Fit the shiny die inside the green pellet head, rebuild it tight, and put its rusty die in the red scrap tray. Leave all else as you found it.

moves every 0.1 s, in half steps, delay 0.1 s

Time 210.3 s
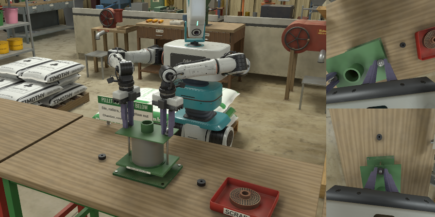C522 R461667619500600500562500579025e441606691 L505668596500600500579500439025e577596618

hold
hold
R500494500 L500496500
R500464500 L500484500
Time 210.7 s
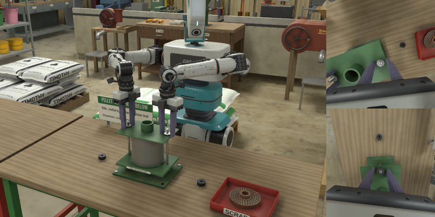C522 R461668619500600500562500579044e441606691 L505668596500600500579500439044e577596618

R500436500500498500508 L500468500
R490446506500496500500 L500458500
R475476514499494502500 L502456499500500500508
R456516523500488500500 L517462490500494500500
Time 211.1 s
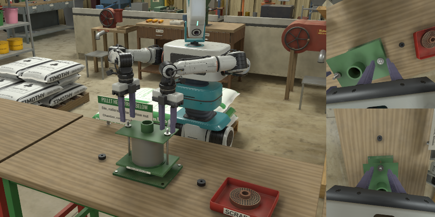C522 R460658619500600500560500580052e442602691 L505662596499600500579500439044e577593618

R442548528500482500500 L539472480500486500500e532482498
R438572530500478500500 L565490466500476500500e554488492
R438580530500476500500 L583510457501468498500e569500490
R439584531502474501500 L583532457501466498500e567512490
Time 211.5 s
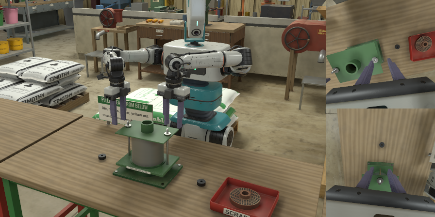C522 R448666625500600499550501587052e434607698 L513656592499600500585500447052e584590618

R442586529502472501500 L575550461500464500500e561518490
R444588528500474500500 L563562468500464500500
R447590527500476500500e479534531 L553570473500464500500
R451592526500476500500 L543578479501464498500
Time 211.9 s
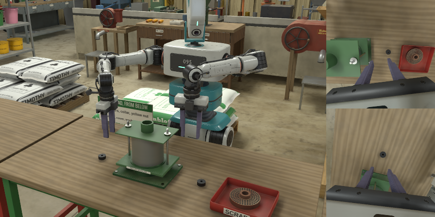C522 R435686631500600500531500595052e427616706 L530666584499600500596501472052e598594616

R454590523500478500500 L534584481501464498500
R467574516500484500500 L527590485500466500500e514530494
R481554509499490502500 L522594489500466500500
R493528504498494501500 L515598492498466499500
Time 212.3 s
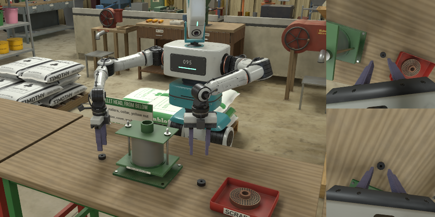C522 R426705636500600501516499599052e425624710 L538684580500600500600500499052e603601614

L510598494498468499500
L505580497500476500500
L502556499499484502500
L501528498
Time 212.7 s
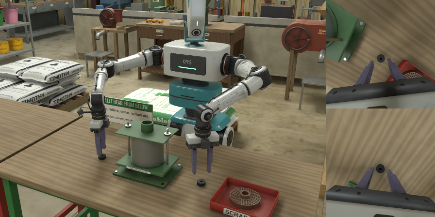C522 R425708637500600499513501599052e424626710 L541705578500600500597499523052e601611613

Le496498499
L500498500
L500498500500500500500
hold
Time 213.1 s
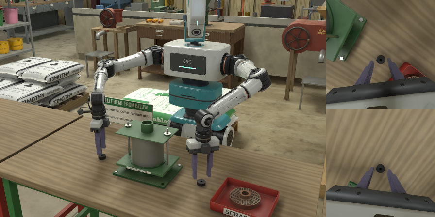C522 R425708637500600499513501599052e424625710 L541708578500600500597501526052e601612612

hold
hold
R502518499 L500518500
R502536499 L502536501
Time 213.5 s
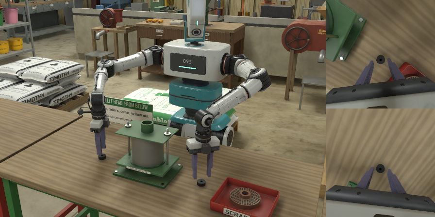C522 R425709636500600499513501599052e424625710 L541709578500600500597500526052e601612612

R502540499 L502538501
R501530498 L500530500
R500522500500500500500 L500522500
R498514499500500500460 L500516500500500500460
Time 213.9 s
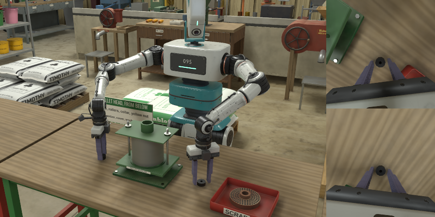C522 R425716636500600500513500599052e426629709 L541716578500600500597500526052e600616612

R500508500500500500460 L500508500500500500460
R500502500500500500460 L500502500500500500460
R500500500500500500460
R500500500500500500466
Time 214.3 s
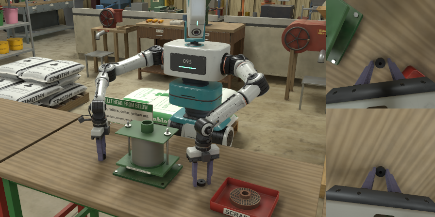C522 R425718636500600500513500599034e426630709 L541718578500600500597500526042e599617612

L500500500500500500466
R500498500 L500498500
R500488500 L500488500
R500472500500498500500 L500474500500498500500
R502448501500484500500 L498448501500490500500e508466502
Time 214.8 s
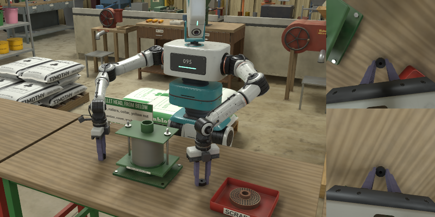C522 R425717636500600500513500599034e426630709 L541717578500600500597500526034e600617612

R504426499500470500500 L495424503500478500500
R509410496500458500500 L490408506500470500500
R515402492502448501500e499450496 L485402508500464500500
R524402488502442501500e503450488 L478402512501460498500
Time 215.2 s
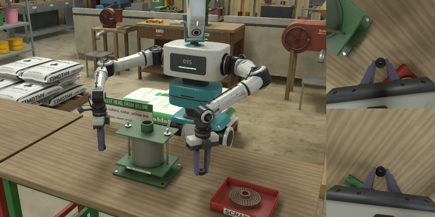C522 R426702636500600499492501600034e424624711 L540702579499600499592501540034e602608613

R531404486500440500500e508454486 L470404517502460499500e491474504
R534408482500438500500 L464408519502458501500e478450511
R541410478502436499500 L459412522500456500500
R549414474502436501500 L449412525500456500500
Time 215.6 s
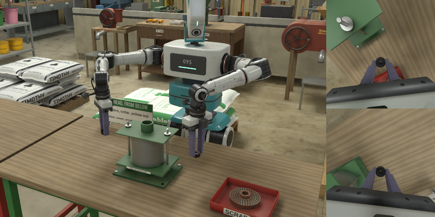C522 R431683633500600499454500589034e426613708 L535683582500600500578500563034e600598615

R556420472500436500500 L444420528500456500500
R561426469500438500500 L438426530500458500500
R565432466500440500500 L432432535502460501500
R570446464500446500500e547468457 L428446536502464501500e438470522
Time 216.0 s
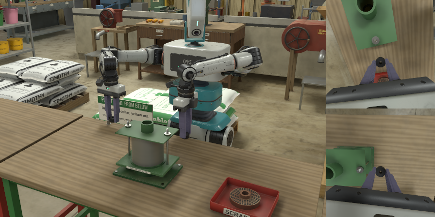C522 R444662627500600500414500552034e432605700 L522662588500600500549500587034e590589618

R570462464500454500500e548476462 L430462536500468500500
R555488474500466500500e535492472 L446488529498476499500
R534510482501478498500e521502483 L464512517499484502500
R515520490499490498500e504510495 L481520507
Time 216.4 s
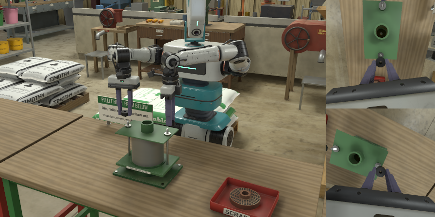C522 R459654620499600500402499519034e442601691 L507654596501600500526500596034e577584622

R505518497 L496518501
R500510500 L500510500
hold
hold
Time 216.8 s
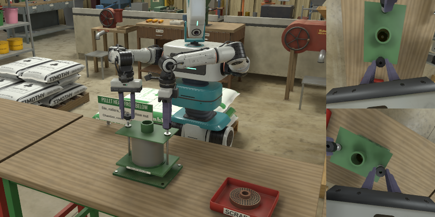C522 R461657619500600500401500514034e443602691 L505657596500600500523500597034e575585622

hold
R500504500 L502496501
R500508500
R499514502 L500504500
R499518502 L500514500
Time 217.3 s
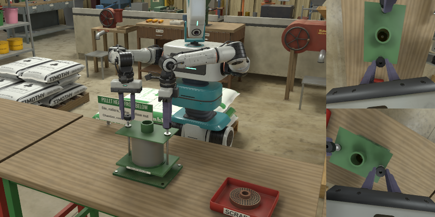C522 R461658618500600500401500514034e443603691 L505657596499600500523500597034e576585622

R498520499 L500520500
R500520500 L500520500
R500516500 L500516500
R500512500500508500500 L500512500500508500500
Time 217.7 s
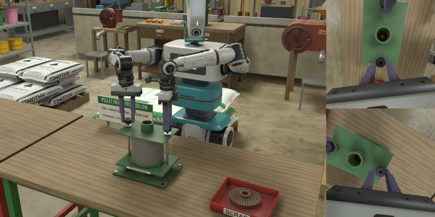C522 R461662619500600500401500514034e442605691 L505660596500600500523500597034e576587621

R502506501501548498500 L500506500500546500500
R502502501500590500500e502496501 L500502500500588500500e502512494
R502502501500608500500 L500502500500608500500
R502502501501612498500 L500502500500612500500
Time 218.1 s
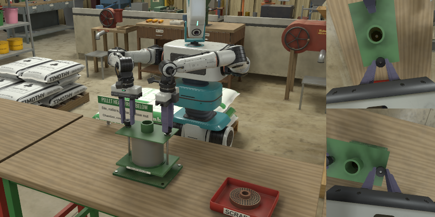C522 R461664618500600500412500548034e442605691 L505662596500600500555500583034e576589620

R502502501501614498500e500494500 L500502500500612500500e502512494
R502502501500614500500 L500502500500612500500
R500502500500612500500 L500502500500612500500
R500502500501612498500e499496502 L502502501500612500500e501512496
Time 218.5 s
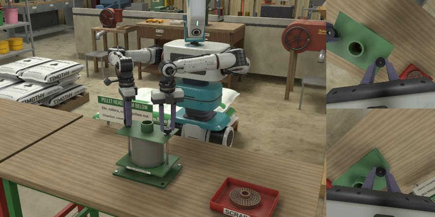C522 R461664618500600500479500598034e442604691 L505662596500600500599500513034e576592619

R500502500500614500500 L502502501499612502500
R501502502500614500500 L502502501499612502500
R501502502500614500500e497496503 L502502501500612500500e503510497
R501502502500612500500 L502504501500610500500
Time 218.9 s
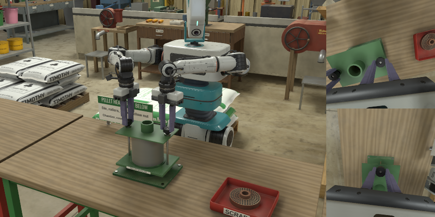C522 R461664618500600500561500579034e442604691 L505662596500600500575500434034e577595618

R501502502500612500500 L502504501499610502500
R501502502500614500500e499492504 L502504499499612502500e505508497
R501502502500614500500 L502504499500612500500
R501502502500612500500 L502504499500612500500
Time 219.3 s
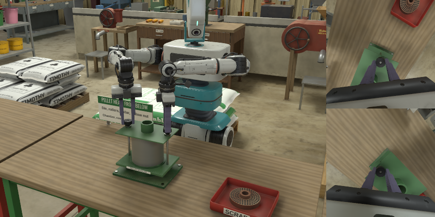C522 R461664618500600500600500505034e442602691 L505662596500600500500500400034e577597617

R501502502500612500500e499492504 L502504499500612500500e507512496
R501502502500612500500 L502504499499612502500
R501502502500614500500 L502504499499612502500e505506497
R501502502500614500500 L502504499499610502500
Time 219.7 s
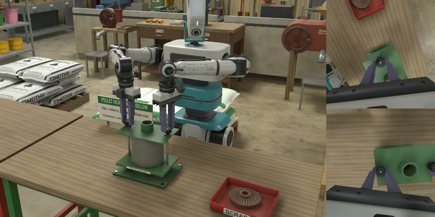C522 R460664618500600500569500428034e443601691 L505662597500600500424500435034e577600616

R502502501500612500500e501490502 L502504499499610502500
R502504501500612500500 L502504499499612502500
R502504501500614500500 L502504499499612502500e503508497
R502504501500614500500 L502504499499612502500
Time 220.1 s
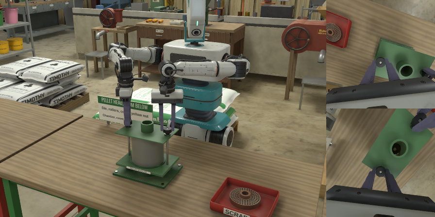C522 R460664618500600500490500400034e443599691 L505662597500600500401500513034e577601616

R502504501500612500500e502490501 L501504498499612502500
R502504501500604500500 L501504498499604502500
R502502501500564500500 L501504498499564502500
R502502501500522500500 L501504498501522502500
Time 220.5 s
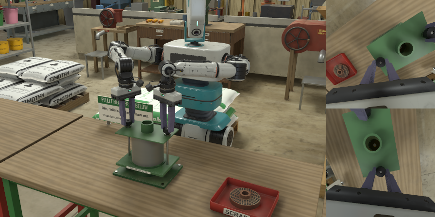C522 R460664618500600500419500441034e443597692 L505662597500600500443501582034e577603616

hold
hold
R502504501500500500518 L501504498500498500518
hold
